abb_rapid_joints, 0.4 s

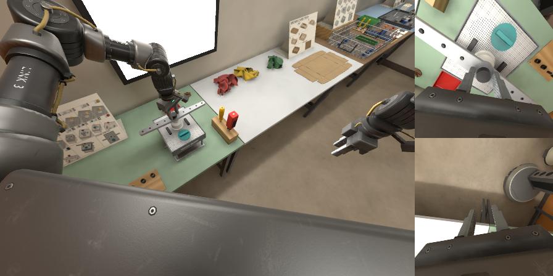R joints 116 64 -123 119 -77 5 -103, 420 -440 1136, 0 0 -100, -90 43 0, 35. L joints 102 25 -128 92 -57 10 -138, 558 249 1053, 0 0 -100, -92 39 0, 39. Torso joints 920. Base. Camera 117 9 1600, 51 8 -86, 15 -99 0
T_ROB_R: MoveAbsJ [115.9,64.2,-123.0,118.5,-76.8,5.2,-102.9], vmax, fine, tool0;
T_ROB_R: g_MoveTo 35.5;
T_ROB_L: MoveAbsJ [101.6,25.4,-127.6,91.6,-57.1,9.7,-137.6], vmax, fine, tool0;
T_ROB_L: g_MoveTo 38.6;
Set_torso [919.8];
Set_base [0.0,0.0,0.0];

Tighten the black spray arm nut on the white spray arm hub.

T_ROB_R: MoveAbsJ [115.8,64.2,-123.0,118.5,-76.6,5.0,-102.9], vmax, fine, tool0;
T_ROB_L: MoveAbsJ [97.5,27.5,-119.6,90.3,-63.8,6.7,-92.8], vmax, fine, tool0;
Set_torso [921.1];
Set_base [0.1,0.0,0.0];
